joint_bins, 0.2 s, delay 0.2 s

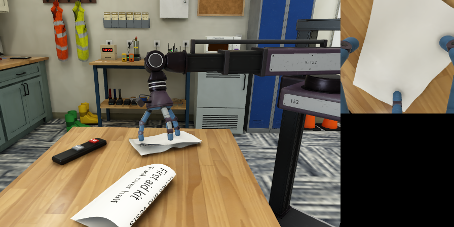R joints 34 112 112 19 -94 79, 631 -295 927, 13 31 -94, -36 -87 -34, 133, tips 0 -71 147, 66 38 146, -66 38 147. Torso joints 679. Camera 1148 289 1260, -65 -69 -31, -73 68 1

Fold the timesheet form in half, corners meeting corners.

128 128 128 128 128 128 239 128 128 128 129 126 128 128 126 129 140
